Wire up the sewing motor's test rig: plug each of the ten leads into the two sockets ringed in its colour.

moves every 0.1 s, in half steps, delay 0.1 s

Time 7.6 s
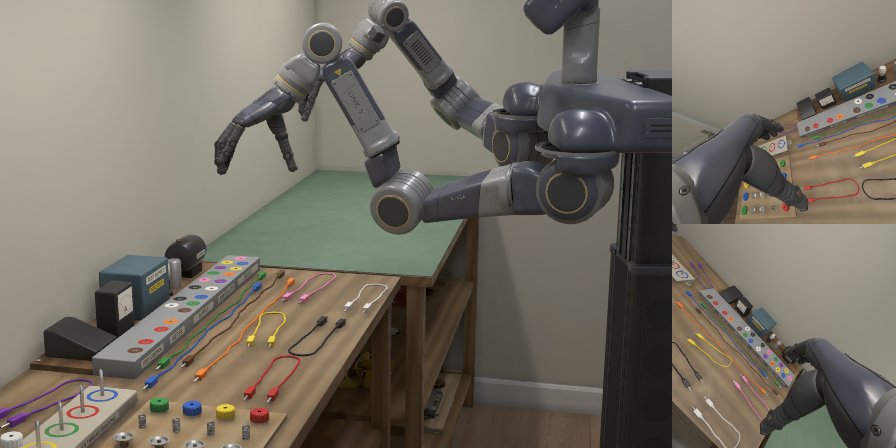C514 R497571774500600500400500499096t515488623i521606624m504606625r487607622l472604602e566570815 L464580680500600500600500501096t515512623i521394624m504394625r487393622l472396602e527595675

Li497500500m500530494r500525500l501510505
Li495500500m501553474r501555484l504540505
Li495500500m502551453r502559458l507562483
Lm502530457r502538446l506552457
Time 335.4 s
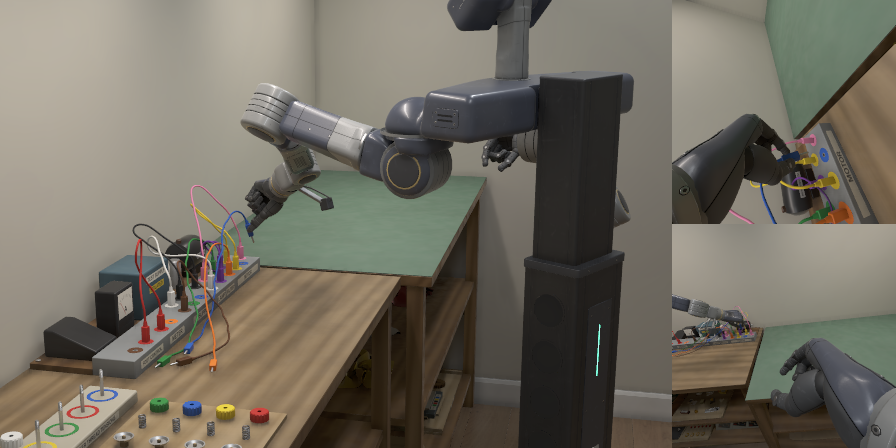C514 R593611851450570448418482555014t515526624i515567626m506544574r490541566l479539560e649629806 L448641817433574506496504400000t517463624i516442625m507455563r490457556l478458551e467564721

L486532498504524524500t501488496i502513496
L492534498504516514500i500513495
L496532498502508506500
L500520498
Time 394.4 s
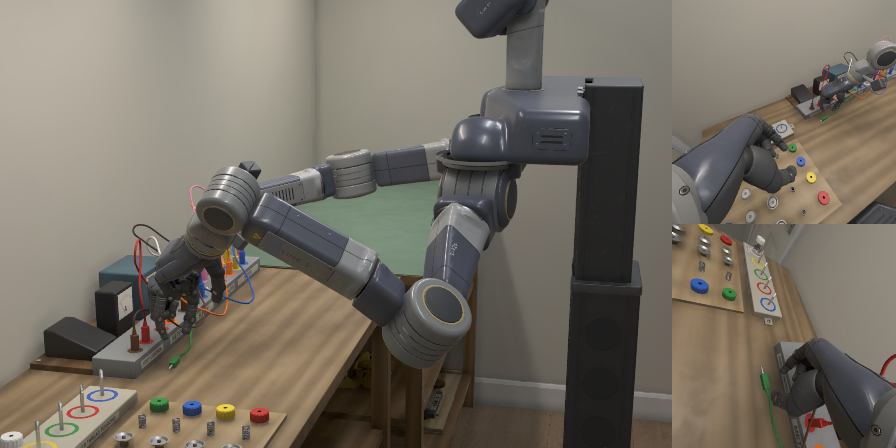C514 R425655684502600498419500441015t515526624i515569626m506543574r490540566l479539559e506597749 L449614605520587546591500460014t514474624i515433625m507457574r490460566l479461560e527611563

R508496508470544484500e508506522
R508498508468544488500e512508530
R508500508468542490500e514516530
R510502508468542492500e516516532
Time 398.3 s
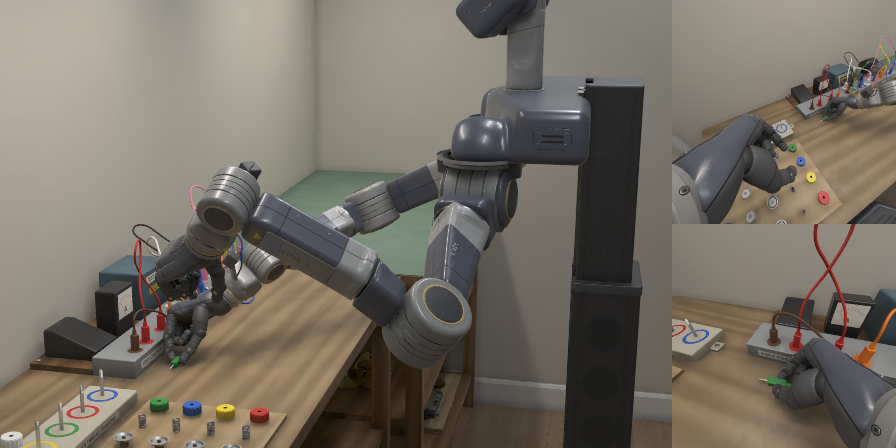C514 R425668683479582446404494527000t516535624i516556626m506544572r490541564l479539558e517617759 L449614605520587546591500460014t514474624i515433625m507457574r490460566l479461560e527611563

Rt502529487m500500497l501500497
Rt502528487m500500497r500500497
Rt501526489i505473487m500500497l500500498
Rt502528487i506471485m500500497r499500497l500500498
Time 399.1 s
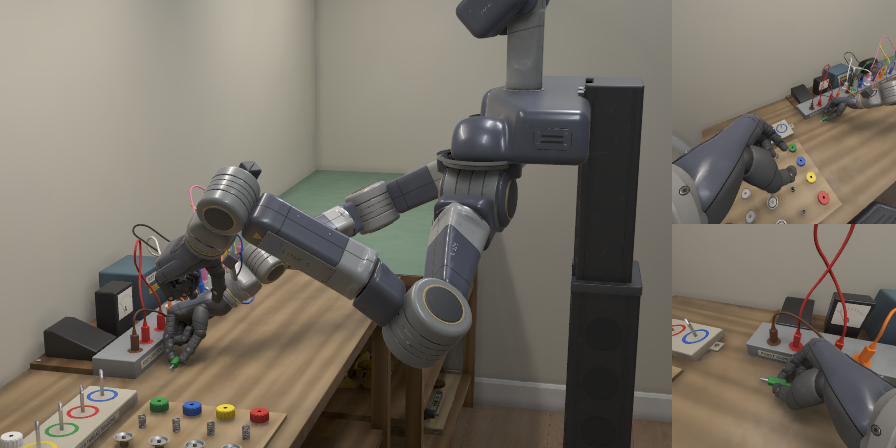C514 R425668683479582446404494527000t517536624i516556626m507544565r490541557l479540553e517617759 L449614605520587546591500460014t514474624i515433625m507457574r490460566l479461560e527611563

R502498502
R502492502m500501499r500501499l500501499
R504478504504498500500t501525489i505474488
R506460508508492498500t500517494i503481493r500501499
R512448520518480498500t500513496i502486495r499502499
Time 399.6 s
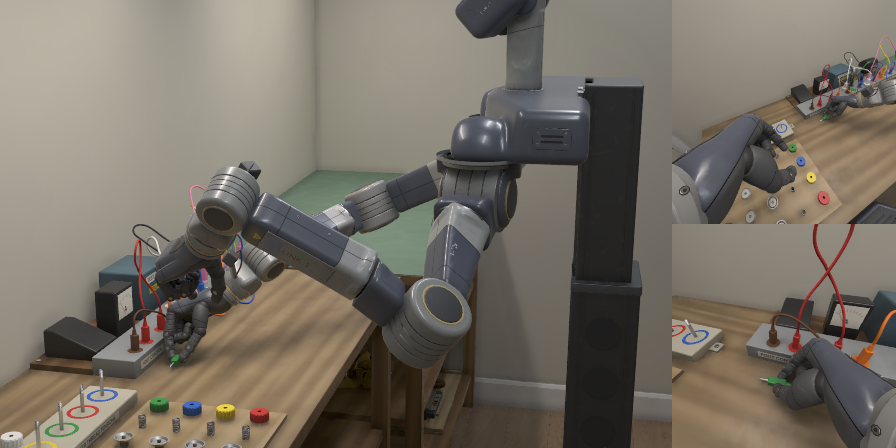C514 R426666684480582447404494527000t516536624i516557626m507545563r490542556l478541551e517616760 L449614605520587546591500460014t514474624i515433625m507457574r490460566l479461560e527611563

R518442532526472496500t501514495i503484494e484422532
R526444546532466496500t501515495
R532450558536462496500t501518493i503481492
R534456568536462500500t502521492i504478491
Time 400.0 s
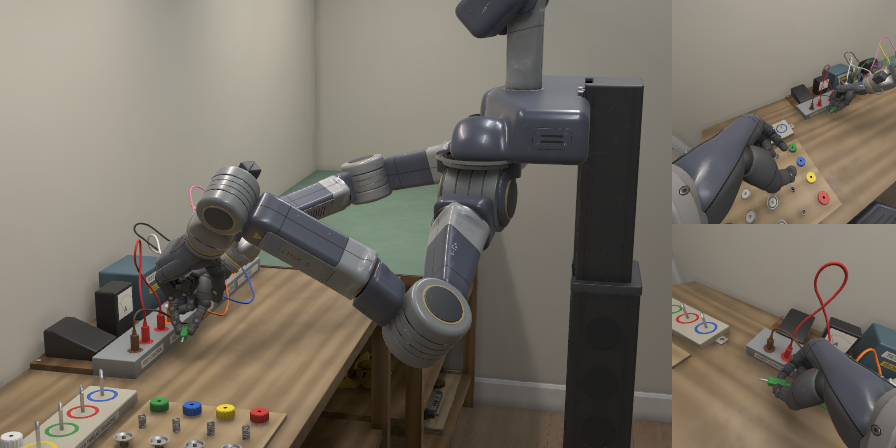C514 R429655691491591461400493507001t516535624i516557626m507545563r490543555l478542551e514601767 L449614605520587546591500460014t514474624i515433625m507457574r490460566l479461560e527611563

R536458574536462504500t502524490i505476489
R536464578536460506500t503527488i506473487e524448544
R532468578536460508500t503529486i506471485
R524472578536462512500t503529487
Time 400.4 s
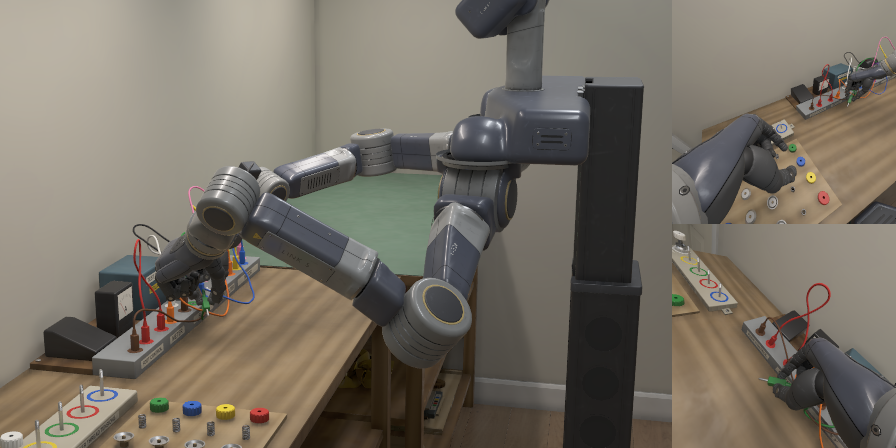C514 R437647708496599486403493476000t516536624i516557626m507545563r490543555l478542551e519589778 L449614605520587546591500460014t514474624i515433625m507457574r490460566l479461560e527611563

R518476574534462514500t502525489i505473487
R512480570534460516500t502522491i504476489
R506484566532460520500t501515495i502484494l500501500e530486528
R496490560530462522500t501513496i501486495e528492524
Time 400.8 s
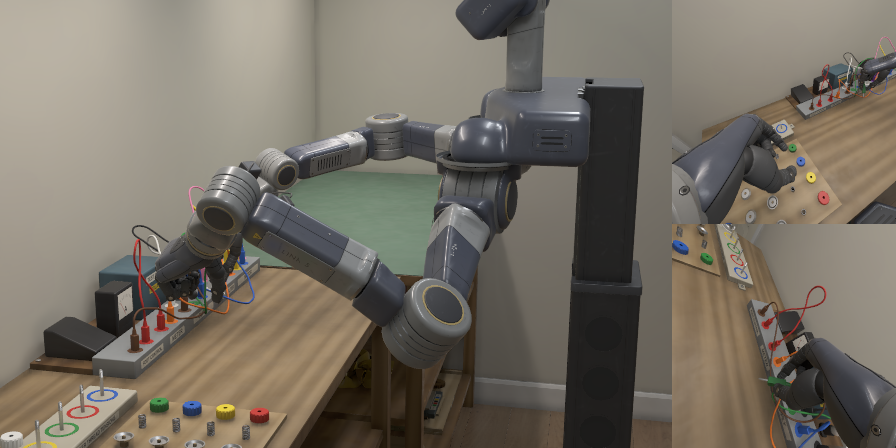C514 R440641725486599510416494447000t516536624i517557626m507545563r490543555l478542551e527584786 L449614605520587546591500460014t514474624i515433625m507457574r490460566l479461560e527611563

R490494554528462524500e522504518
R484498546526460526500e524516518
R476500538524460528500e520522514
R472504532522462532500t502516494i503484494
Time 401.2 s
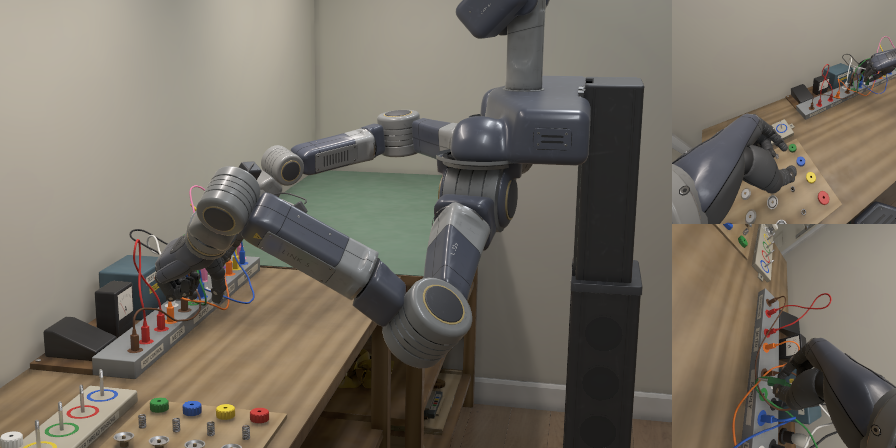C514 R437640737464590523436494423001t516535624i516557626m507545563r490543555l478542551e533584791 L449614605520587546591500460014t514474624i515433625m507457574r490460566l479461560e527611563

R472510528520462532500t502519493i503481492l501499500
R474514522516462534500t503522492i504478491
R478518518514462534500t502518493i503481492
R484528514512466530500t502521492i504479491e522610478
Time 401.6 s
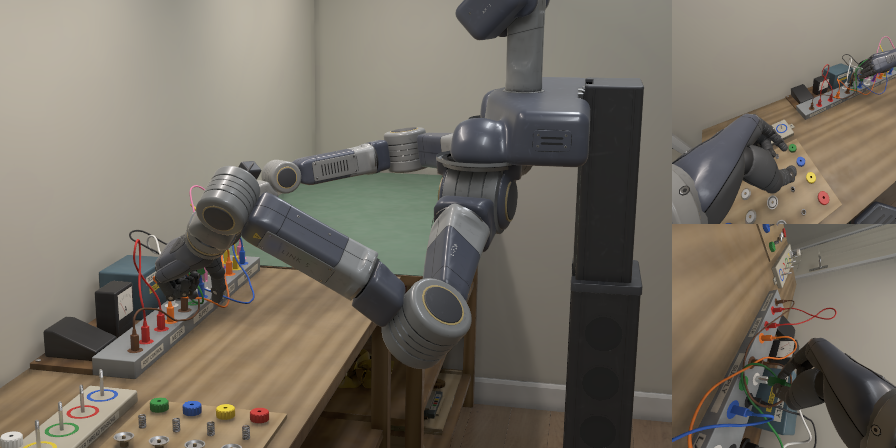C514 R430641742440577522459494409000t516536624i516557626m507545563r490543555l478542551e537595793 L449614605520587546591500460014t514474624i515433625m507457574r490460566l479461560e527611563

R488534508508472526500t502518493i504481492
R494536504504484518500t501514495i502486495
R500532502504492508500
R502520500t502514495i499485494
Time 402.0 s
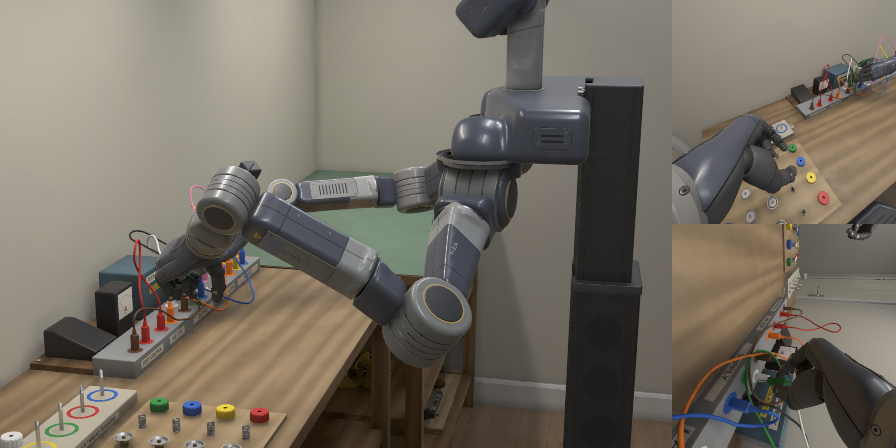C514 R426647745422562511482494402000t516536624i519557626m507545563r490543555l478542551e542615788 L449614605520587546591500460014t514474624i515433625m507457574r490460566l479461560e527611563

R502508500i502486495
hold
hold
hold
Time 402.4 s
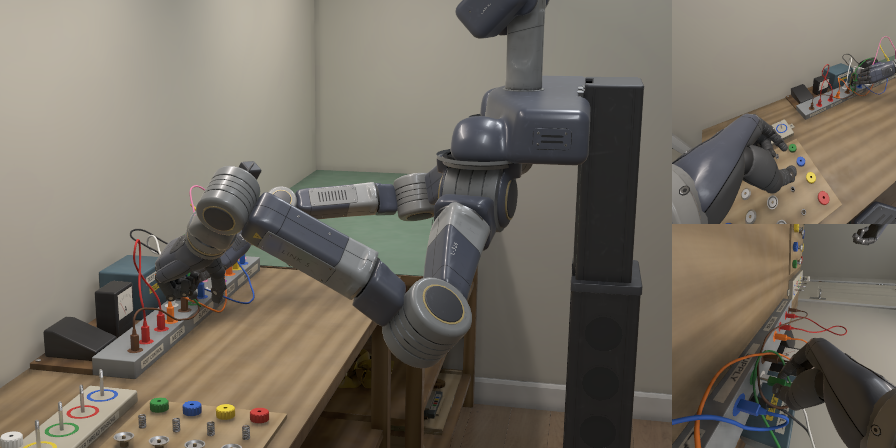C514 R425651745421560510484495401001t516535624i516557626m507545563r490543555l478542551e542617787 L449614605520587546591500460014t514474624i515433625m507457574r490460566l479461560e527611563

hold
hold
R504504500
R506508500
R512508504
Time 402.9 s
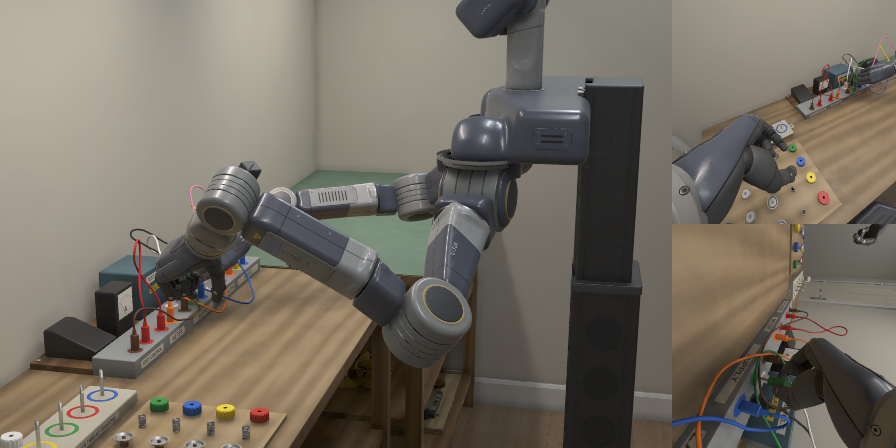C514 R425651744421560510484495401001t517535624i516557626m507545563r490543555l478542551e542618787 L449614605520587546591500460014t514474624i515433625m507457574r490460566l479461560e527611563

R520504508
R524500512
R522498512
hold
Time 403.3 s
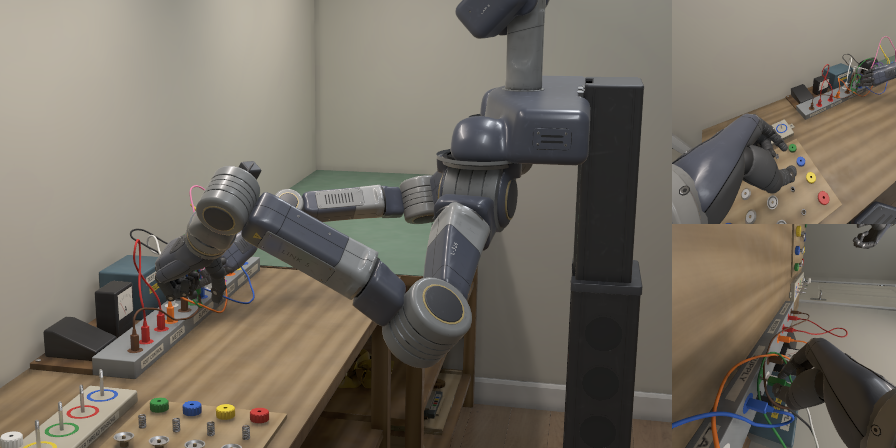C514 R429652746421560510484495401001t517535624i516557626m507545563r490543555l478542551e545619788 L449614605520587546591500460014t514474624i515433625m507457574r490460566l479461560e527611563

R500500500t501515495i503484494
R488498494t501514496i503485495e482490496
R484496490
R486494492t501514495
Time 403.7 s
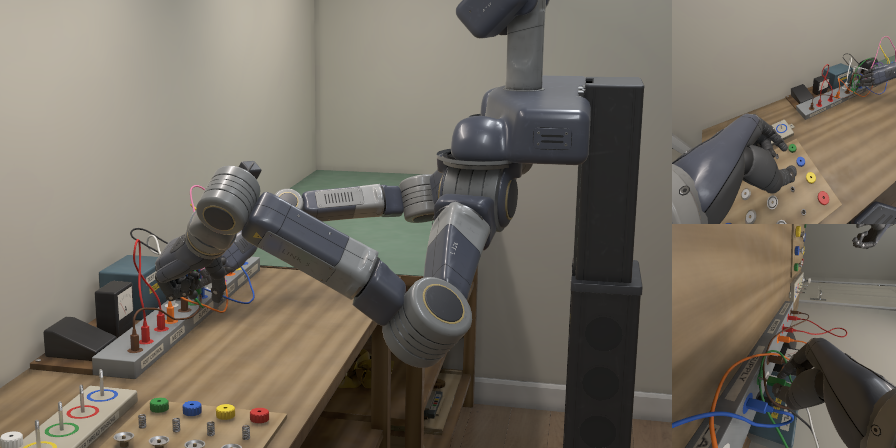C514 R428652746421560510484495401001t517535624i517557626m507545563r490543555l478542551e545619788 L449614605520587546591500460014t514474624i515433625m507457574r490460566l479461560e527611563

R490494494
R496498498
hold
R502498500
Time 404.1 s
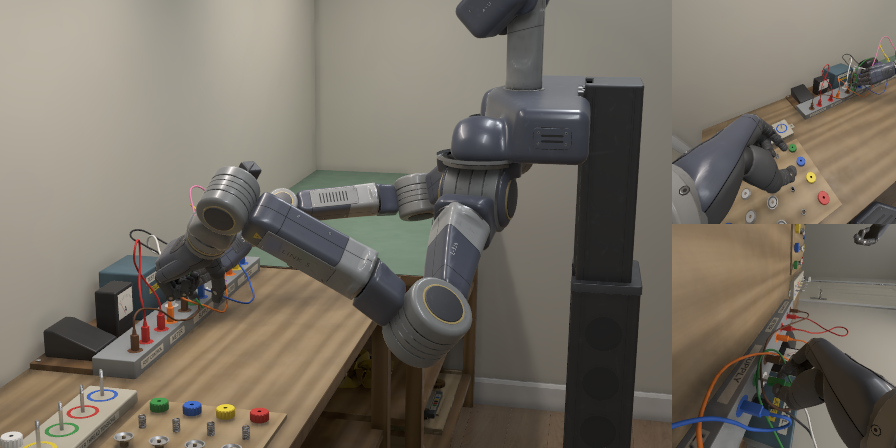C514 R426652744421560510484495401001t517535624i517557626m507545563r490543555l478542551e542617787 L449614605520587546591500460014t514474624i515433625m507457574r490460566l479461560e527611563

hold
hold
hold
R504494502
R506486502
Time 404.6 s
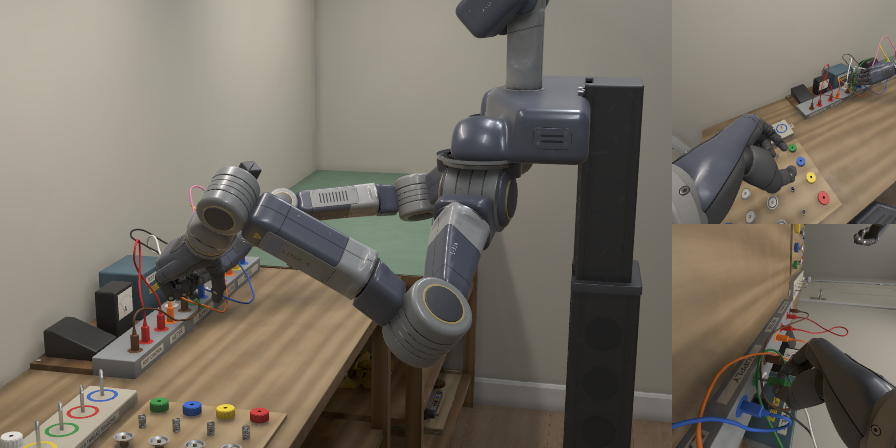C514 R426652744421560510484495401001t517535624i517557626m507545563r490543555l478542551e542618787 L449614605520587546591500460014t514474624i515433625m507457574r490460566l479461560e527611563

R514480502502500500500
R532480504
R552482506
R570486508e558496530
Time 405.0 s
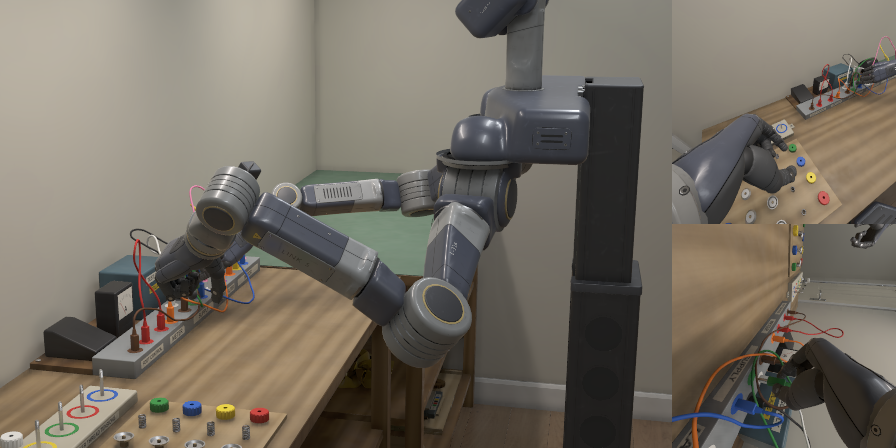C514 R429648745421560510484496401001t517535624i517557626m507545563r490543555l478542551e545616790 L449614605520587546591500460014t514474624i515433625m507457574r490460566l479461560e527611563

R584492506e568496530
R588496504t502515495i501484494e574500524
R588500502t503518493i502481492e576504516
R588502502t503521492i503478491e578506512
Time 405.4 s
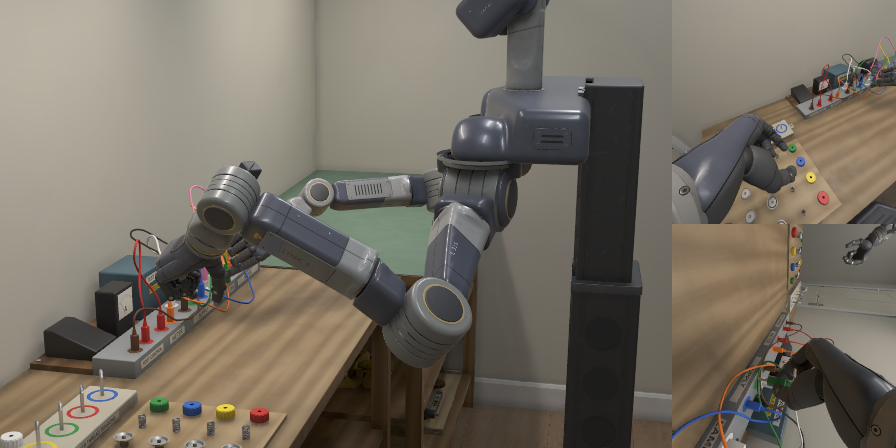C514 R446646746421560511484496401001t517535624i517557626m507545563r490543555l478542551e560615796 L449613605520587546591500460014t514474624i515433625m507457574r490460566l479461560e527611563

R588502502t503524490i505476489e580506506
R586502500t502526489i505473487e580506500
R578502498t502529487i504470484e574504496
R554502488i506471485e546500498
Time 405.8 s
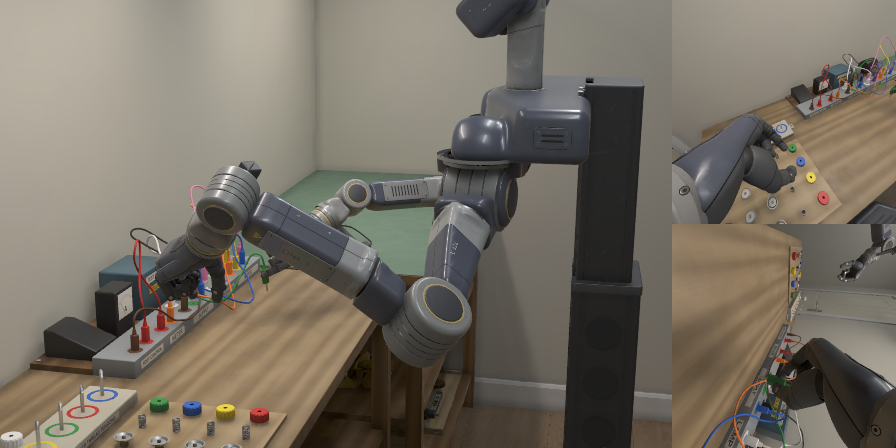C514 R465647746421560511484496401000t518536624i516556626m507545563r490543555l478542551e579616798 L449614605520587546591500460014t514474624i515433625m507457574r490460566l479461560e527610563

R524500478e510496502
R488498466t502526489i505475488
R460498456t501518494i503482493
R446498456t500514495i502487495
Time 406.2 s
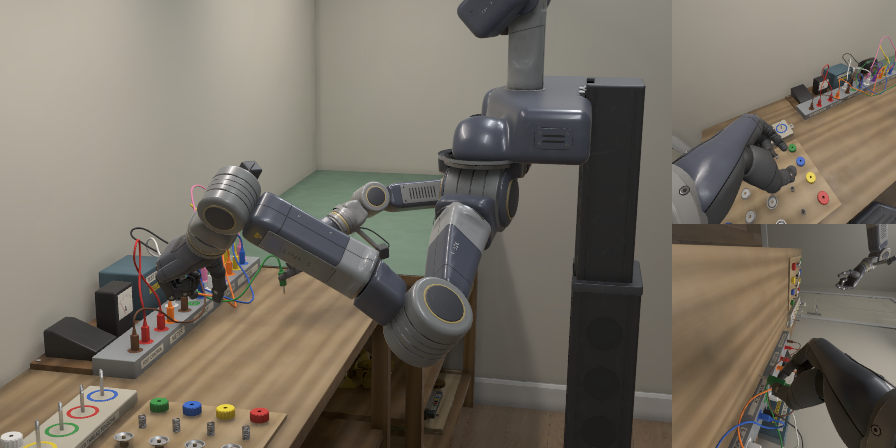C514 R471647741421560510484496401000t518536624i516556626m507545563r490543555l478542551e582616798 L449614605520587546591500460014t514474624i515433625m507457574r490460566l479461560e527611563

R440498464t500515495i503485494
R436496478t500518493i503482492
R434496492t501521492i504478491
R432496502t501524490i505476489e436488490
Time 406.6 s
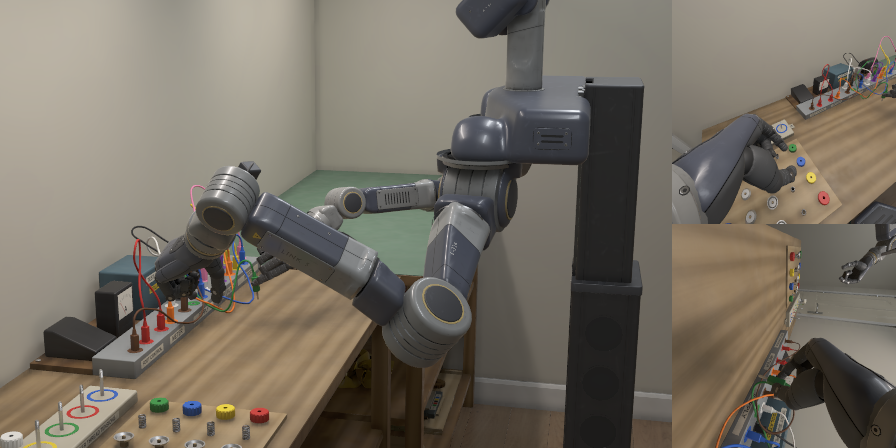C514 R457647734421561510484496401000t518536624i516557626m507545563r490543555l478542551e565617796 L449614605520587546591500460014t514474624i515433625m507457574r490460566l479461560e527611563

R430496508t501522491i504478490e440486488
R436498514t500519493i503480492e448492486
R444498520t500520492i504478491e458496486
R450498524t500519493i504480492e466502484
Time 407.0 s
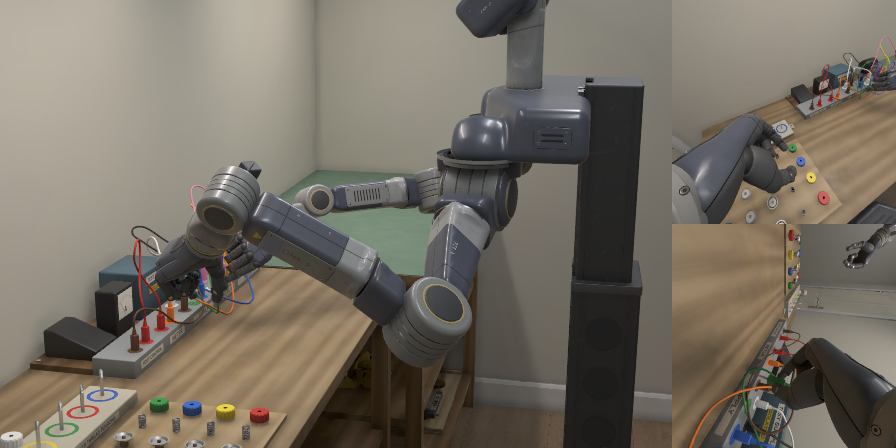C514 R442647735421561510484496401000t518536624i516557626m507545563r490543555l478542551e552615793 L449614605520587546591500460014t514474624i515433625m507457574r490460566l479461560e527611563

R456500526t500513496i503485495e470506482
R460504528i501485494e474506482
R464504526e474506482
R472508522t502514495e480508484
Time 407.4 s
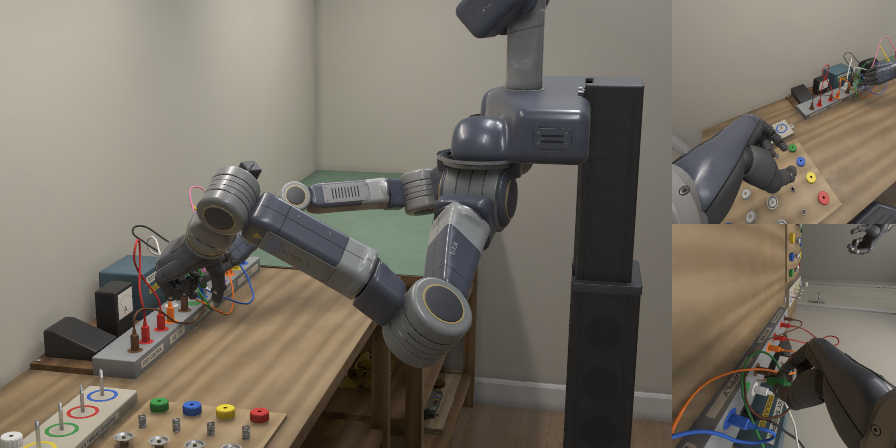C514 R432647740421560510484496401000t516536624i519557626m507545563r490543555l478542551e545615790 L449614605520587546591500460014t514474624i515433625m507457574r490460566l479461560e527610563

R484512518e488510488
R494514514e496510492
R498512510
R502508504
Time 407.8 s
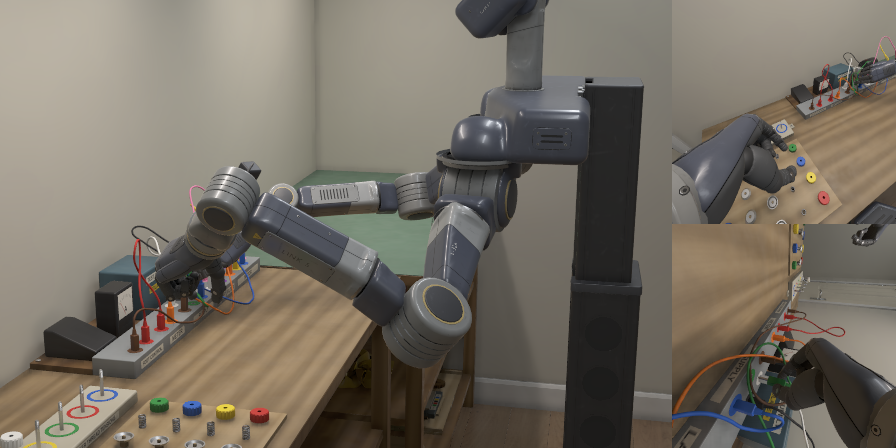C514 R426650744421560510484496401001t516535624i516557626m507545563r490543555l478542551e542617787 L449614605520587546591500460014t514474624i515433625m507457574r490460566l479461560e527611563

R502504502
hold
hold
hold
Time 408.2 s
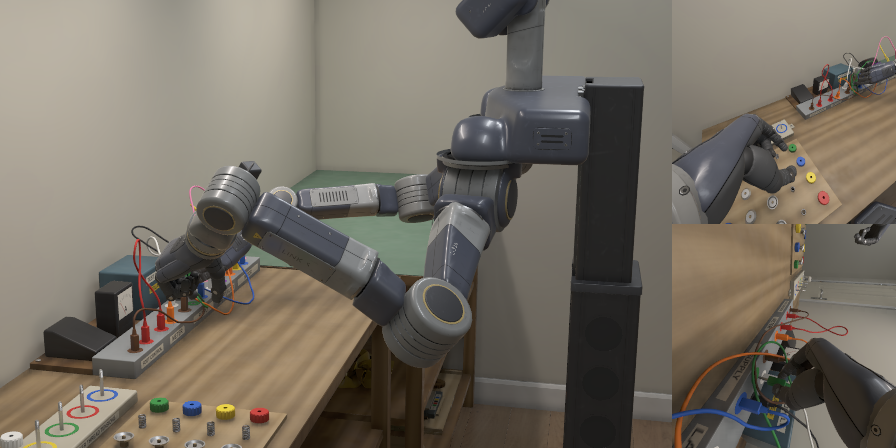C514 R426651745421560510484496401001t516535624i516557626m507545563r490543555l478542551e542618787 L449614605520587546591500460014t514474624i515433625m507457574r490460566l479461560e527611563

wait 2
R500500498
R498504496
R500506498
R502504502
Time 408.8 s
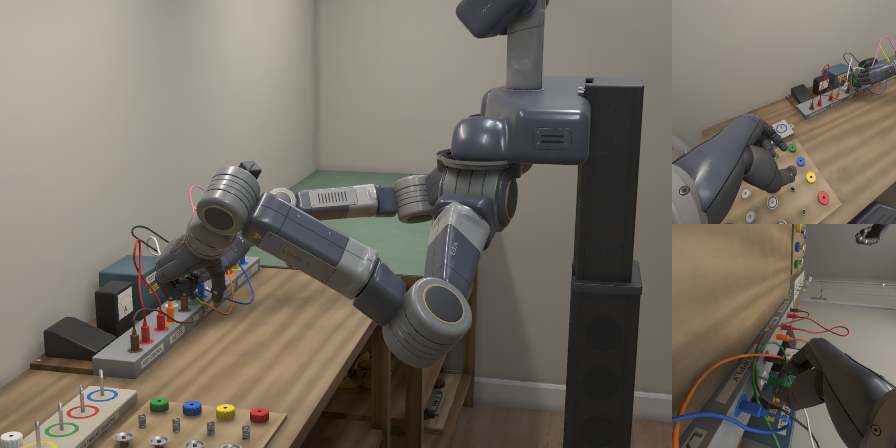C514 R425652744421560510484496401001t516535624i516557626m507545563r490543555l478542551e542618786 L449614605520587546591500460014t514474624i515433625m507457574r490460566l479461560e527611563

R504506502
R506510502
R508508502
R510502500
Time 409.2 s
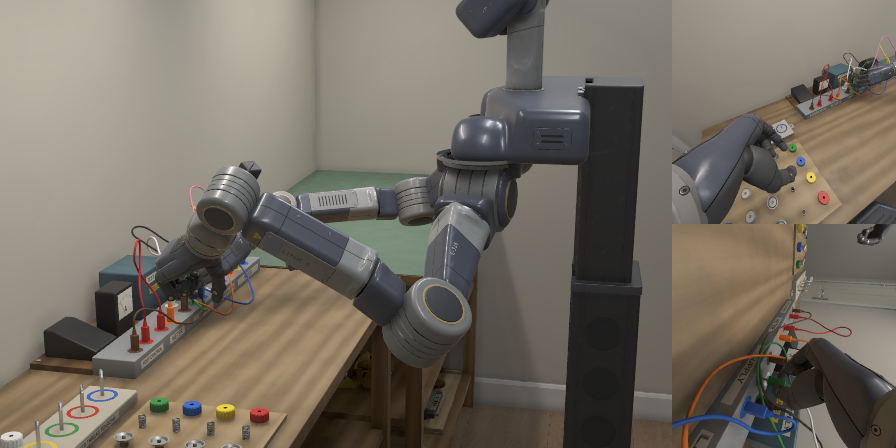C514 R426654744421560510484496401001t516535624i516557626m507545563r490543555l478542551e542620786 L449614605520587546591500460014t514474624i515433625m507457574r490460566l479461560e527611563

hold
hold
hold
hold
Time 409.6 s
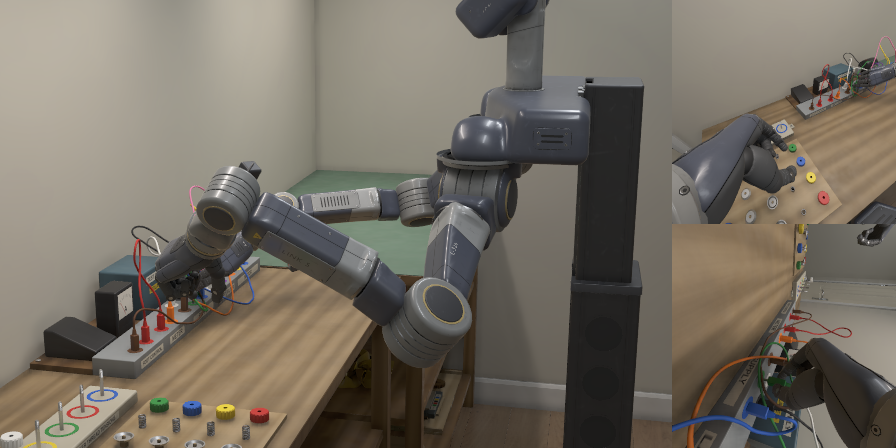C514 R426654744421560510484496401001t516535624i516557626m507545563r490543555l478542551e543620786 L449614605520587546591500460014t514474624i515433625m507457574r490460566l479461560e527611563

hold
R500502502500500482500t503521492i504480492r500500501
R498506504500498464500t503523491i504478491
R498508506502500458500t503524491i504477490e442440492
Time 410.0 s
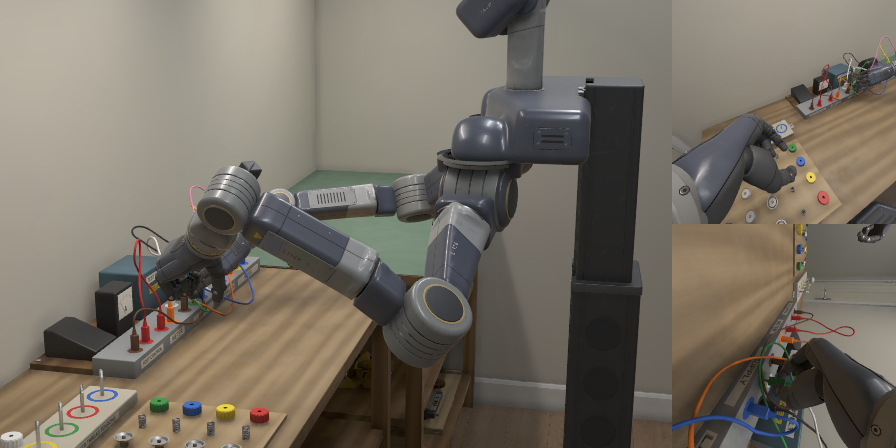C514 R426654744427567510484498401000t517536624i519557626m507545563r490543556l478542551e541618786 L449614605520587546591500460014t514474624i515433625m507457574r490460566l479461560e527611563

R498508508500500462500t504525490i502473487e446448486
R500510508500500476500t503522491i504476489r500500499
R504514508t503524490i505473488
R506516512t503529487i506469484
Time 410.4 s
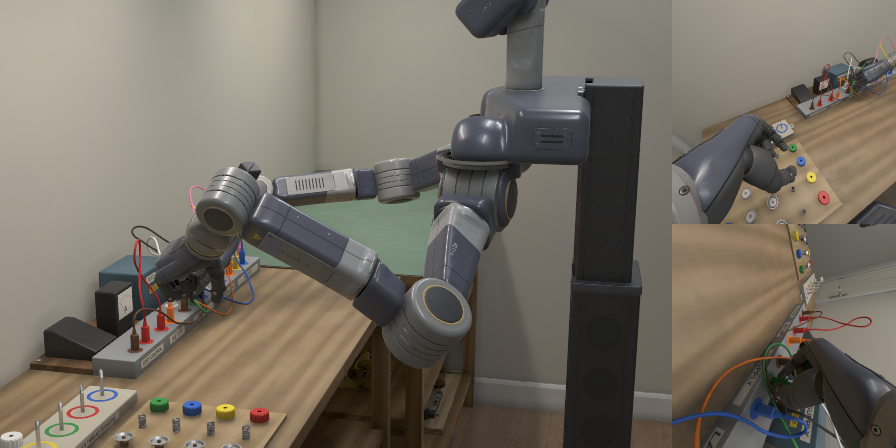C514 R426657745444582510485501401000t517537624i516557626m507545563r490543556l478541551e531608784 L449614605520587546591500460014t514474624i515433625m507457574r490460566l479461560e527611563

R504520514t503533483i508464479
R504524516t504537480i509459475
R506528518t505540476i510455471
Rt507543472i512452466
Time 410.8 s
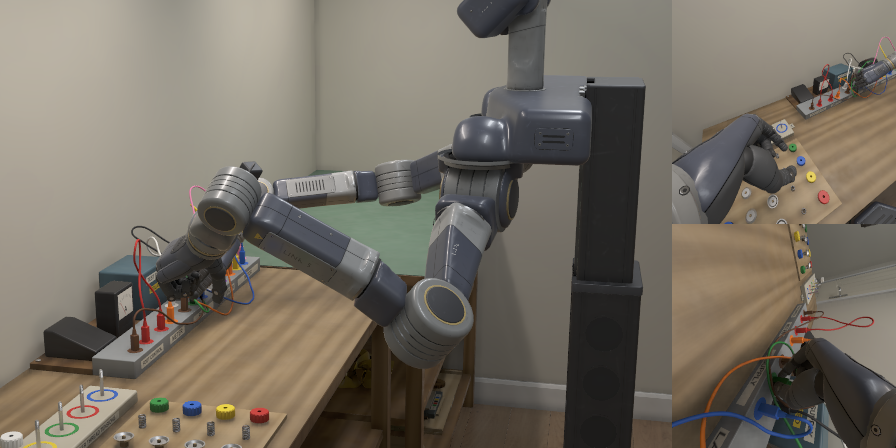C514 R426658745443582509485501401000t515539623i515559627m507545563r490543556l478541551e531609783 L449614605520587546592500460014t514474624i515433625m507457574r490460566l479461560e527611563

Rt508540474
hold
Rt509535476
hold
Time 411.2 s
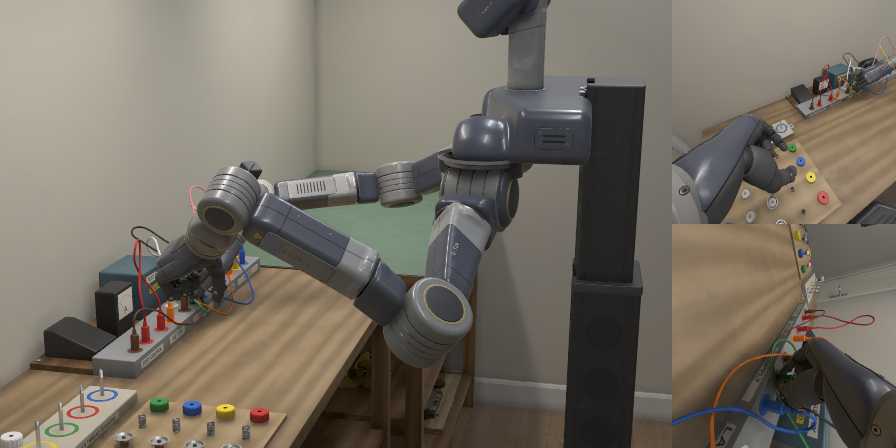C514 R427659747443582509484500401000t512546621i515566627m507545563r490543556l478541551e532610784 L449614605520587546591500460014t514474624i515433625m507457574r490460566l479461560e527611564

hold
Rt508530481i511448470m500500501r500500501l500500501
R502514504t505513493i506466486m500500502r500499502l501498502
R502510498t503491502i502490497m500499506r500498505l501498505
R502504496502500500500t503487504i501497499m500499510r500498508l501498507
R504498496t503483503i500503499l500499506
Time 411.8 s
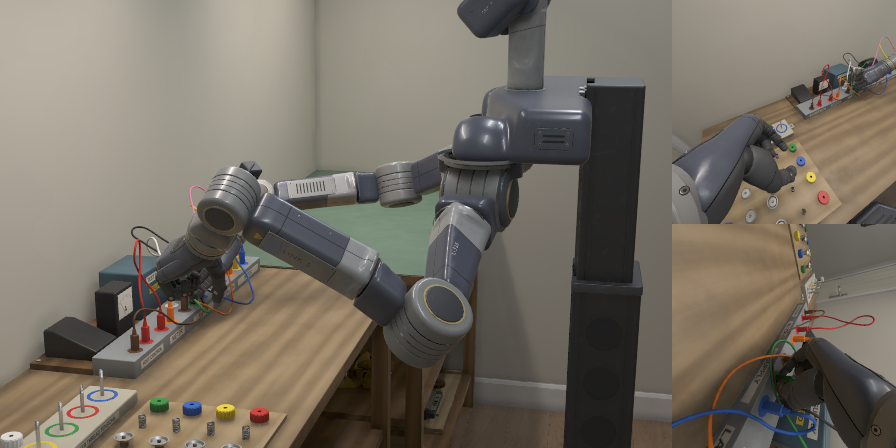C514 R427659746443582509484500401000t513542621i515563626m507544565r490542558l479540553e531610783 L449614605520587546591500460014t514474624i515433625m507457574r490460566l479461560e527611563

R506486496500500502500t501485502i499505499r500499505
R514470494t501487501m499500502r500500502
R524456494r500500501l500500501
R530442498498504498500i500500501r500500501e516464528
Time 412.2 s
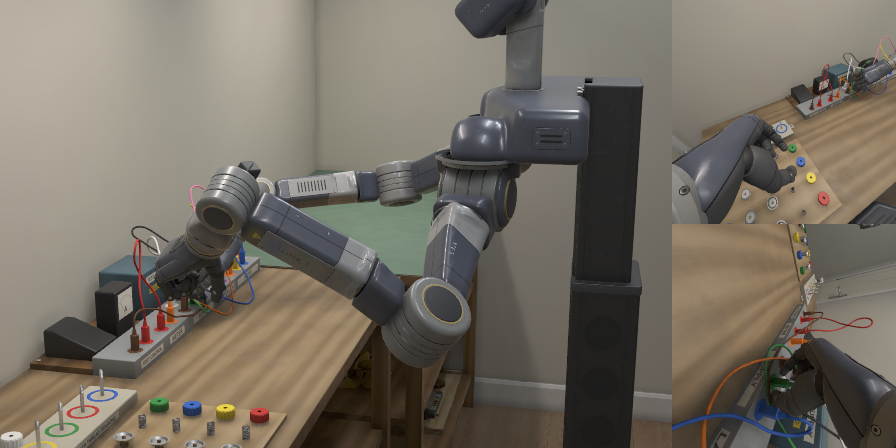C514 R428656745443582509484501401016t515524625i515566625m507544573r490540565l478539559e533609785 L449614605520587546591500460014t514474624i515433625m507457574r490460566l479461560e527611563

R532432502498510494500t500501500i500500501
R534422508496520488500t499504499
R538416518494530482500t499505500
R544416530492538476500t499504500e518422526
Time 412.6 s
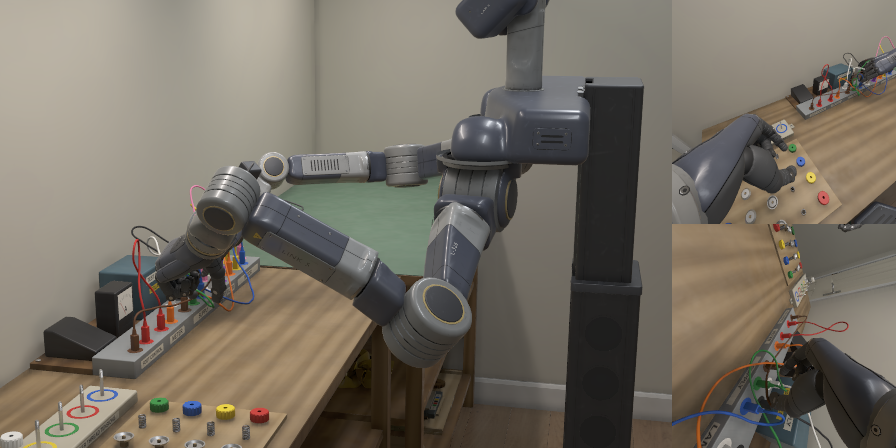C514 R434642745448584513476500403017t516523625i515567626m506544574r490540566l478539560e537599792 L449614605520587546591500460014t514474624i515433625m507457574r490460566l479461560e527611563

R552420542488544474500e528422526
R562428552486546474500e544434528
R572434564486546476500t499492501e558444528
R584438582484546478500t496478505e570450528
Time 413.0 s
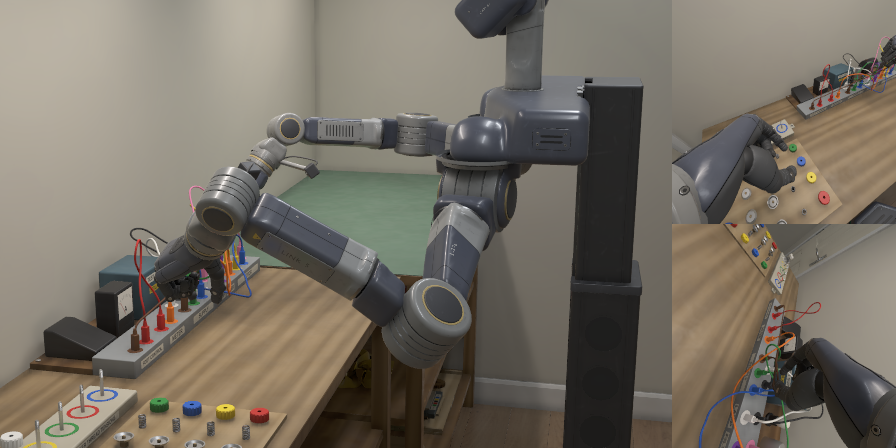C514 R445625752469594518448499415000t518545620i515567626m506544574r490540566l478539560e543583798 L448614605520587546592500460014t514474624i515433625m507457574r490460566l479461560e527610563

R592444578478544478500t499490502e576460524
R590456574478544480500t500497500e582474520
R588462572478544482500t501501500e590482516
R588468572476544484500e594488510
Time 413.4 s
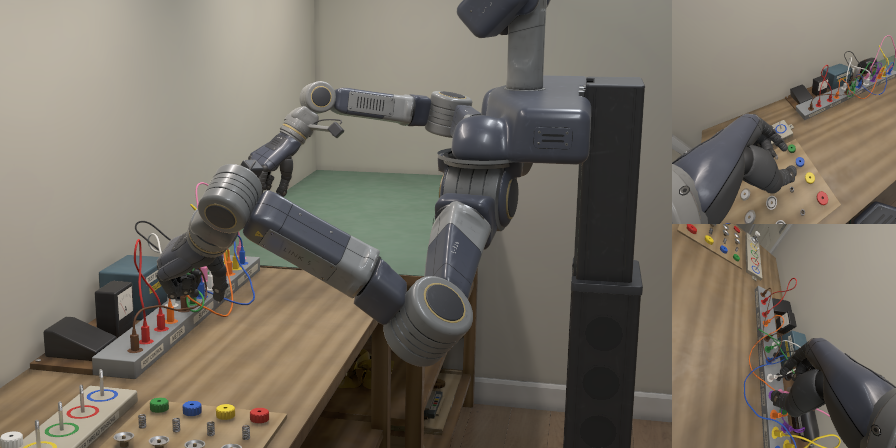C514 R466613770490599512422500438015t515525625i515567626m506544574r490540566l478539560e562574804 L449613606520587545591500460014t514474624i515433625m507457574r490460566l479461560e527611564

R590474574474544486500e594494504
R590482574472544488500e594502498
R588488572472544490500e590504492
R582494566472542494500e582514488
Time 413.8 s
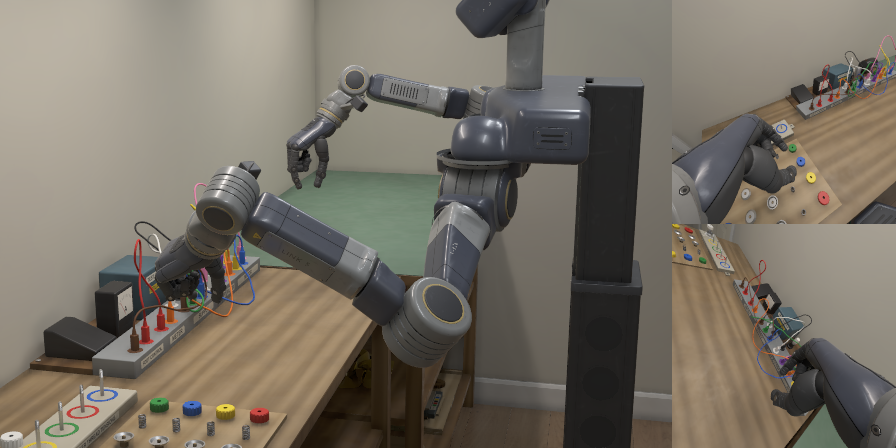C514 R485608785502600493405500468014t515526624i515567626m506544574r490540566l478539560e584573805 L449614605520587546591500460014t514474624i515433625m507457574r490460566l479461560e527611563

R574500560472542496500e576516484
R564508552472544498500
R554514544474542500500
R540518532478536500500
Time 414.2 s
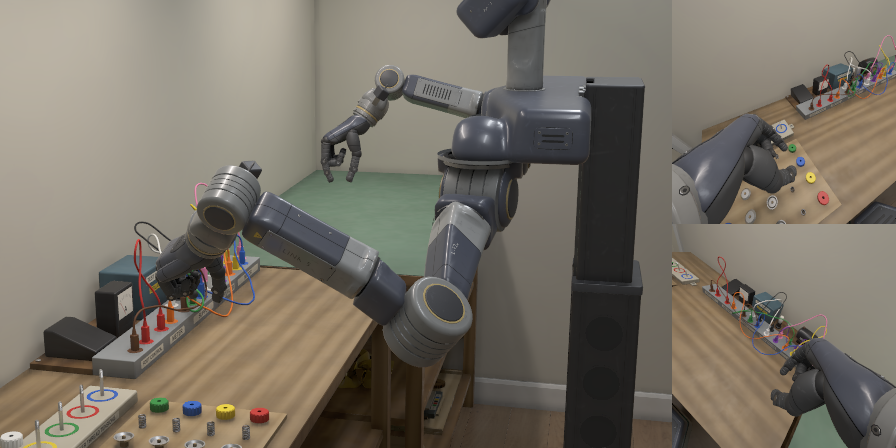C514 R500607797500596474400499497014t515526624i515567626m506544574r490540566l478539560e602577801 L449614605520587546591500460014t514474624i515433625m507457574r490460566l479461560e527611563

R528518522482530502500
R516512512490518502500
R508504504496506500500
hold
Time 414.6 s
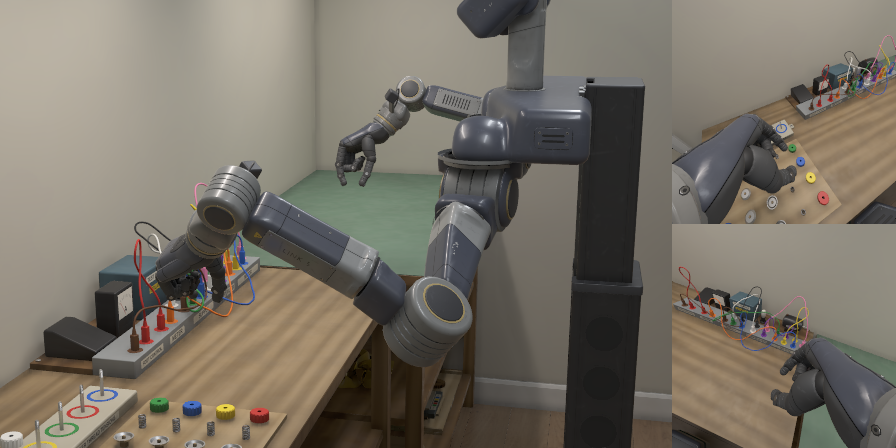C514 R507611803490591460403500524014t515526624i515567626m506544574r490540566l478539560e611582798 L449613606520587546591500460014t514474624i515433625m507457574r490460566l479461560e527611563

R502500500500500500500
Re500496500
hold
hold
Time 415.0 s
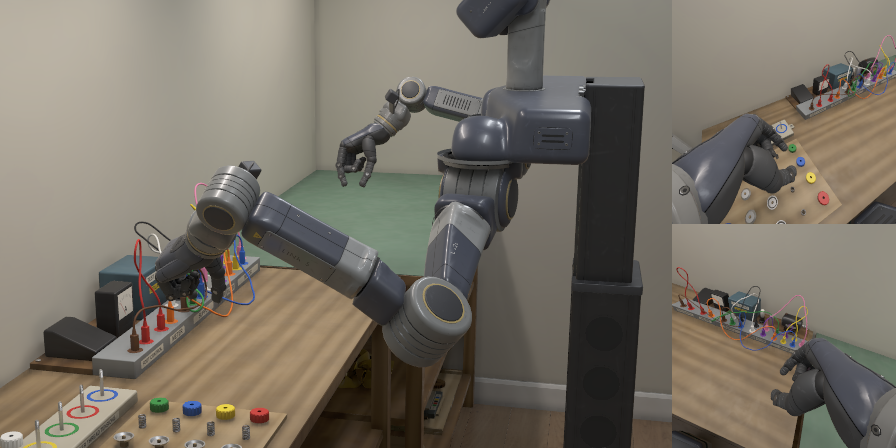C514 R508611803490591459403500524014t515526624i515567626m506544574r490540566l478539560e611581798 L449614605520587546591500460014t514474624i515433625m507457574r490460566l479461560e527610564

hold
hold
hold
hold
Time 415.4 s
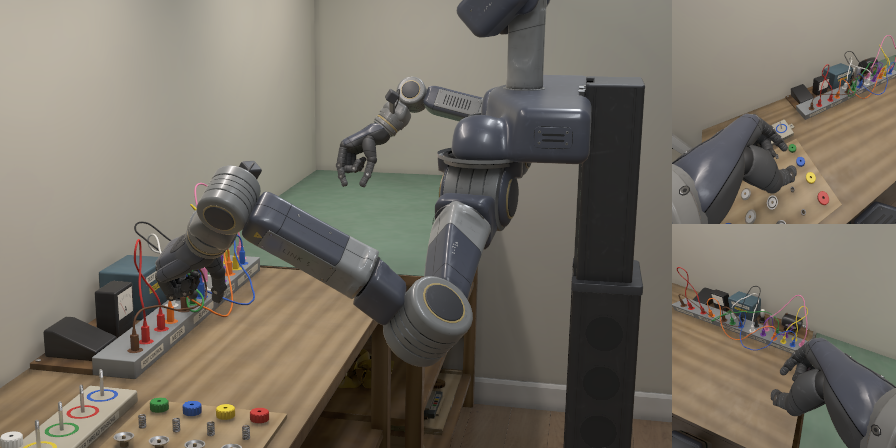C514 R508611803490591459403500524014t515526624i515567626m506544574r490540566l478539560e612581797 L449614605520587546591500460014t514474624i515433625m507457574r490460566l479461560e527610564

hold
hold
hold
hold
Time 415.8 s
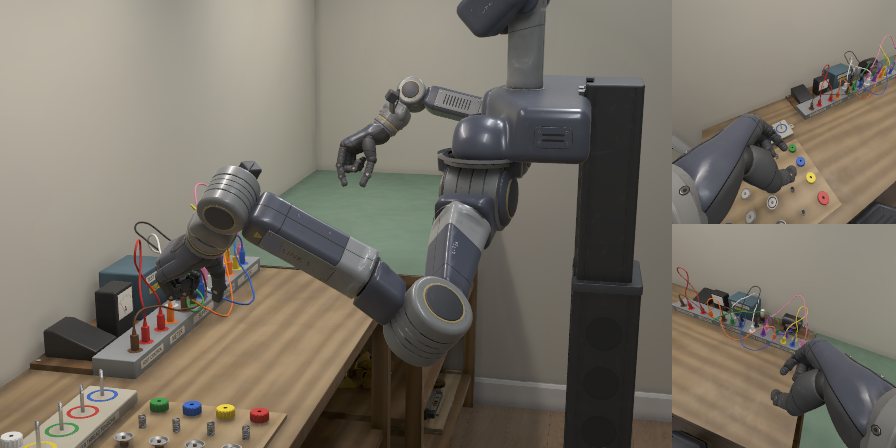C514 R508611803490591459403500524014t515526624i515567626m506544574r490540566l478539560e612581798 L449614605520587546591500460014t514474624i515433625m507457574r490460566l479461560e527610564

done
